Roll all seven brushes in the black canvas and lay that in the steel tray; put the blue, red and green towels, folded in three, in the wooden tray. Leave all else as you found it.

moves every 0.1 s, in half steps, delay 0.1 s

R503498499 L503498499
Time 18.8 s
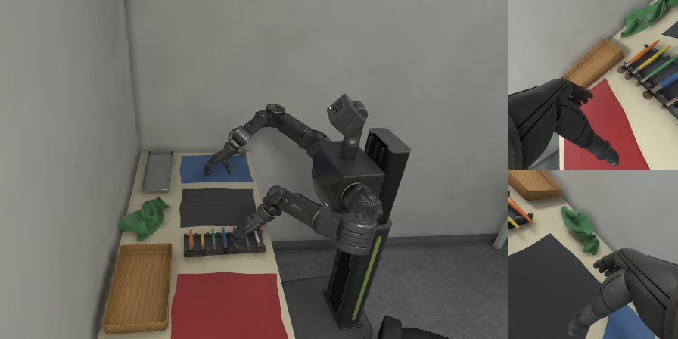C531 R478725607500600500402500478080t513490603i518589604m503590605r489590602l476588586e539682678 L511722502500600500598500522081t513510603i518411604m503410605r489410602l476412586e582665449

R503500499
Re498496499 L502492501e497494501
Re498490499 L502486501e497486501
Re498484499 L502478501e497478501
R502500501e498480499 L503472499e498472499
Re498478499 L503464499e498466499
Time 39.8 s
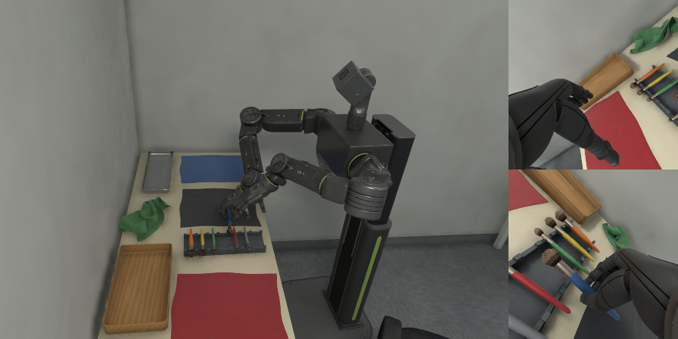C531 R493744558500600499401500485011t513526604i518549606m504549604r490546603l477545592e511668629 L511692502500600500598500522081t513510603i518411604m503410605r489410602l476412586e582635449

R523504611498500499500e530490606
R523502611e537488605
R520502612498498499500e548492607
R521502610e556490608
R521502610498500499500e569500609
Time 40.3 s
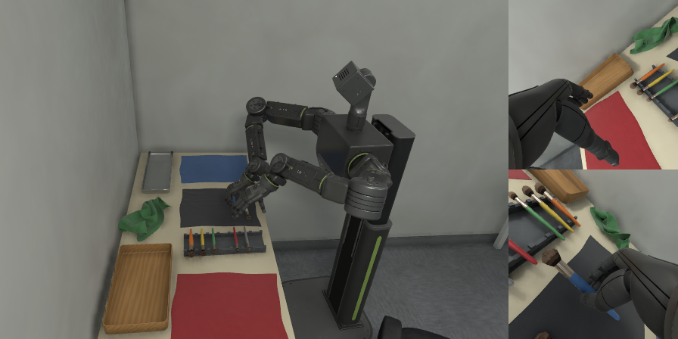C531 R497745583500600497401500484011t513526604i518549606m504549604r490546603l477545592e518666653 L510692502500600500598500522081t513510603i518411604m503410605r489410602l476412586e582635449

R520504608e581508608
R519516598498500499500t499512496i499490496m500499500r500496498e581514592
R517530584e573522572
R511546556
R507556529
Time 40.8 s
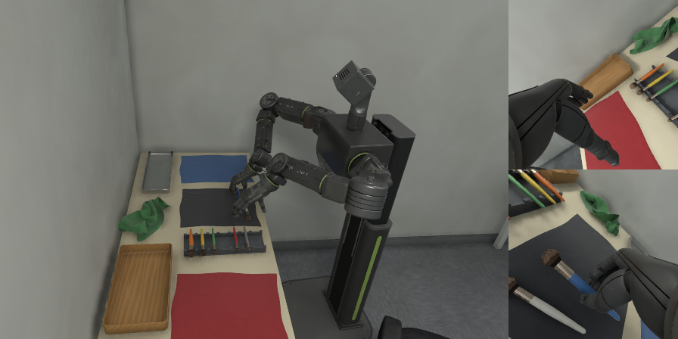C531 R501749604501600496401500484011t513525604i518548606m504549605r489546602l477545592e535668675 L511692502500600500598500522081t513510603i518411604m503410605r489410602l476412586e582635449

R502556510
R502548501
R503536499
R503526499
R502514501
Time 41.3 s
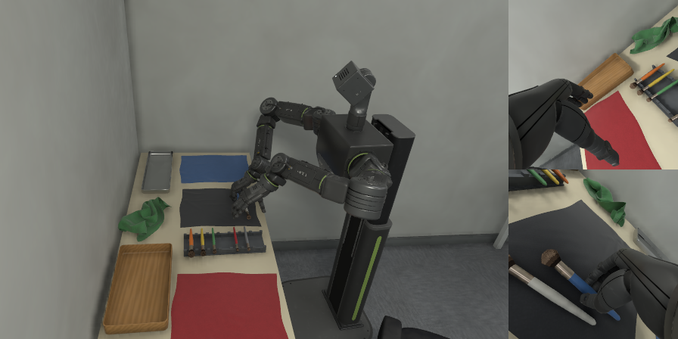C531 R501760607501600496401500484011t513525604i518548605m504549605r489545602l477545592e536674675 L510692502500600500598500522081t513510603i518411604m503410605r489410602l476412586e582635449

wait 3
Rt500506499i500496499r500499500
Rt500501500i500500501r500499500
Rt500499500i500501500m500501500r500501500l500501500
Rt500499500i500501499m500502500r500502500l500502500
Rt500498500i500502499m500503500r500503500l500503500
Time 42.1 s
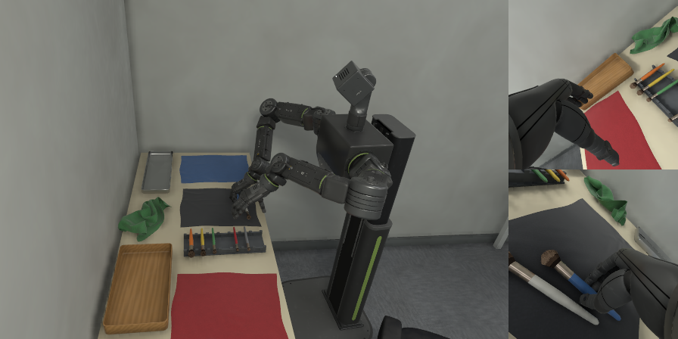C531 R501761607501600496401500484013t513523605i518549606m504549605r489546602l477545592e535675674 L511692502500600500598500522081t513510603i518411604m503410605r489410602l476412586e582635449

Rt500498500i500503500m500504500r500503500l500504500
Rt500493499i500511500m500509500r501508499l500512500
Rt500495500m500509501r500512500
Rt500497500r500510500
Rr500506500l500507500
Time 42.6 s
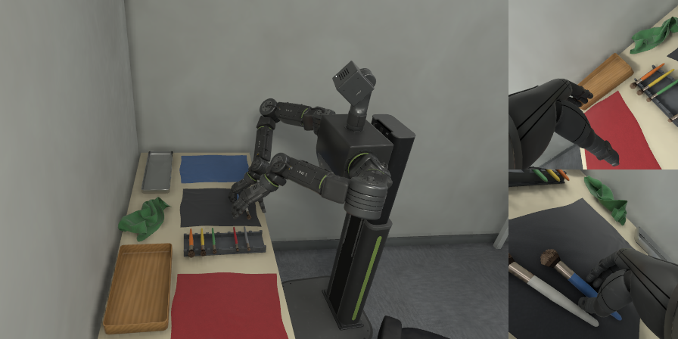C531 R501761607501600496401500484027t513518604i518558605m504558605r489555602l477556592e535675674 L510692502500600500598500522081t513510603i518411604m503410605r489410602l476412586e582635449

Rt500501500
hold
R500490500
R498476499
R496456498
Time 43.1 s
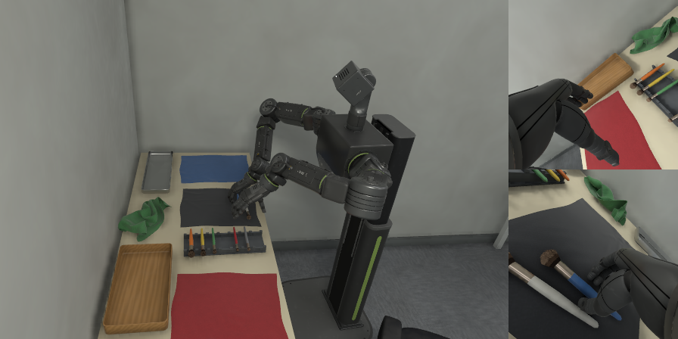C531 R501761607501600496401500484030t513518604i518561605m504560605r489561602l477563592e536674674 L510692502500600500598500522081t513510603i518411604m503410605r489410602l476412586e582635449

R494442495e503470508
R483440477
R466450448
R453466421502500501500
R444476405
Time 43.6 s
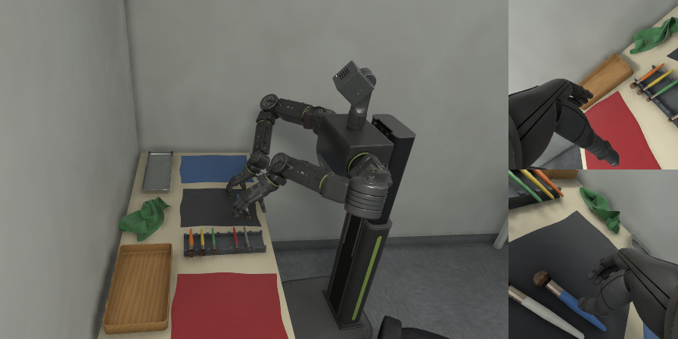C531 R498750603501600496401500484030t513518604i518561605m504560605r489561602l477563592e534669674 L511692502500600500598500522081t513510603i518411604m503410605r489410602l476412586e582635449

R441484397e426498405
R442488395502500501500e431498398
R442488395e440502394
R442488395e449502394
R440488394501502503500e457504392
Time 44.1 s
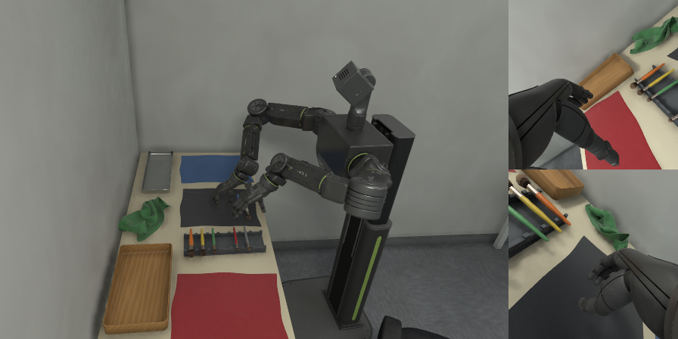C531 R485746581501600498401500484030t513518604i518561605m504560605r489561602l477563592e519669653 L510692502500600500598500522081t513510603i518411604m503410605r489410602l476412586e582635449

R440490394e465504391
R440490394
R441490397502500501500
R441488397
R441488397
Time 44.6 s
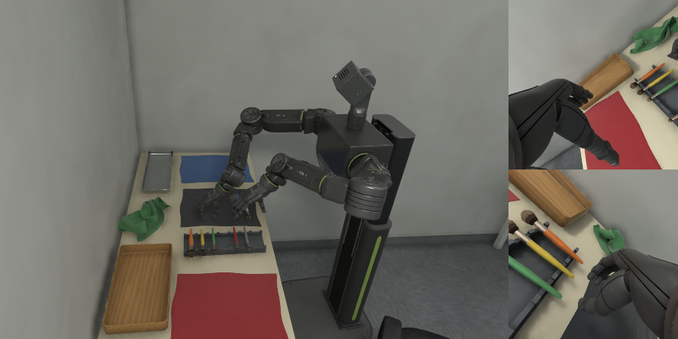C531 R471744557501600499401500485030t513518604i518561605m504560605r489561602l477563592e511670629 L510692502500600500598500522081t513510603i518411604m503410605r489410602l476412586e582635449

R443494402501500503500
R446508409e515522381
R459522431
R476532460
R490530485
